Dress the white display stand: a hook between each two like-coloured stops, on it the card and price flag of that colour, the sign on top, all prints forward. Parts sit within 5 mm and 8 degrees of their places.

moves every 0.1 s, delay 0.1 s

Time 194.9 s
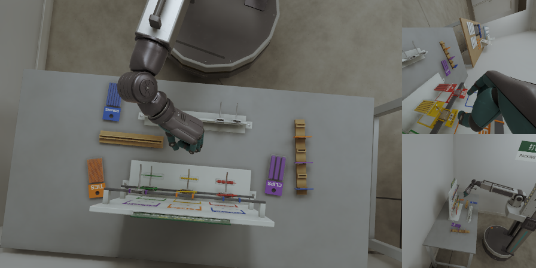C584 R494756271494579439600501491021t515520622i515576623m507536586r491531578l482532570e477717327

R520541522498500499500
R519541522
R519541522499500500500
R519541522498500500500
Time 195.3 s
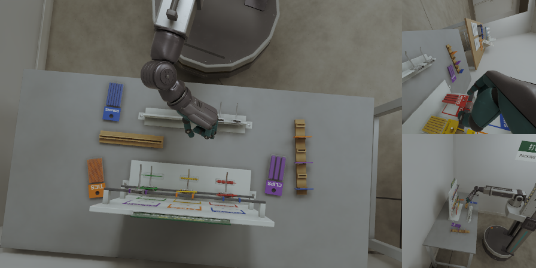C584 R503774281495577437600500491021t515520622i515576623m507536586r491531578l482532570e485733338

R519542522
R518542521499499500500
R517542520
R514540517499500500500
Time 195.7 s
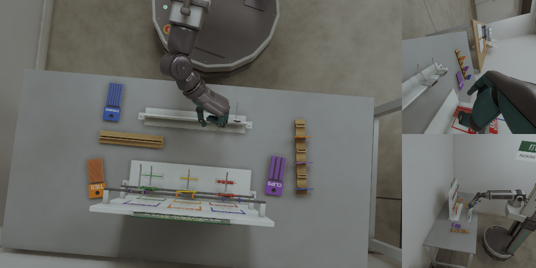C584 R511793291495575434600500492021t515520622i515576623m507536586r491531578l482532570e492748347

R511536513
R506527508
R502517503
R500508501
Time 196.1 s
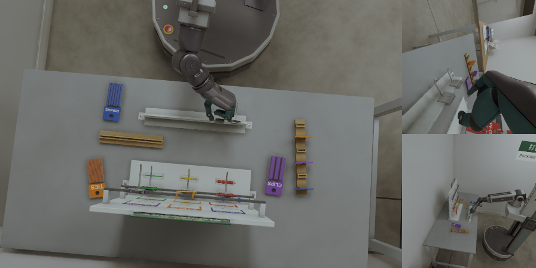C584 R516807296494575434600500491021t515520622i515576623m507536586r491531578l482532570e495758351

hold
hold
hold
R499505499
R499510499
